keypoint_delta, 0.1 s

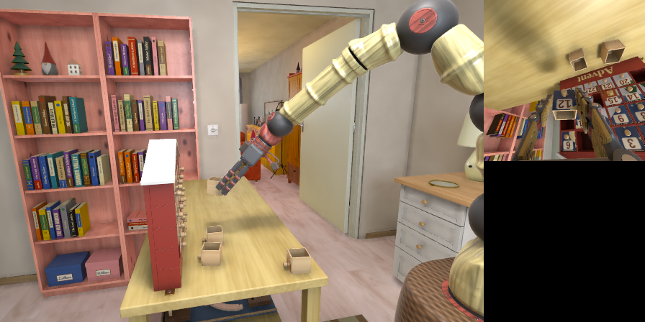R -59 254 864, -64 75 14, -22 0 -98, 49. Base. Camera 448, 0 19 98, 100 2 0

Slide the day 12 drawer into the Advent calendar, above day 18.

R477499551477496467504496476 B500500500
